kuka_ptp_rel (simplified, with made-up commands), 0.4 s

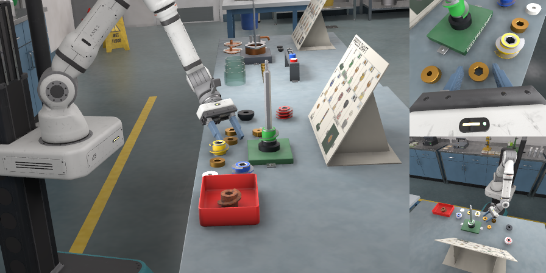R joints -27 35 123 -89 46 -29, 568 76 797, 55 -53 -65, -70 -72 0, 60. Torso joints 396. Camera 1006 -1502 1383, -29 90 -33, 96 29 -7

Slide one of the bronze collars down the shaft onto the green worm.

PTP_REL {A1 -0.01, A2 0.07, A3 -0.04, A4 -0.02, A5 0.04, A6 0.08}
GRIP(28.9)
